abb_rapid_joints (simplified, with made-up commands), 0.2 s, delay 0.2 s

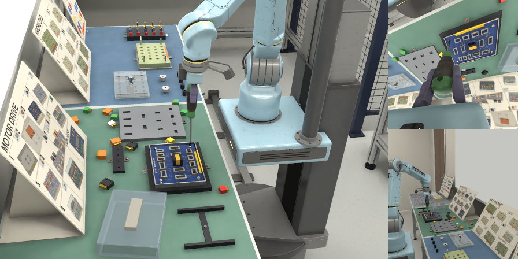R joints -80 13 -40 111 -10 69 23, 351 290 196, 3 -1 -100, 11 99 0, 31. Torso joints 420. Base. Camera 562 1447 852, -16 -83 -54, -99 16 4
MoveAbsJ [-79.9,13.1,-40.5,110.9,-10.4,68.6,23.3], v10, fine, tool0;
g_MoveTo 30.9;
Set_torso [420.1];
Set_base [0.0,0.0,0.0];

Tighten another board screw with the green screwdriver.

MoveAbsJ [-81.9,15.1,-44.4,110.0,-8.8,69.6,45.3], v80, fine, tool0;
g_MoveTo 0.4;
